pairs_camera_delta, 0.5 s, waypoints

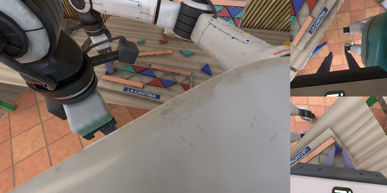R -167 -134 524, 0 52 85, -49 -74 46, 27. L -99 70 302, 0 52 85, 56 71 -43, 51. Base. Camera 1265, 0 -52 -86

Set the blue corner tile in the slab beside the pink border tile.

R: position x=+0 y=+0 z=+1 rotation rx=+0.0 ry=+0.0 rz=+0.0 grip=+15 | L: position x=-1 y=+0 z=+0 rotation rx=+0.0 ry=-0.2 rz=+0.1 | base forward=+0 left=+0 turn_left=+0.0
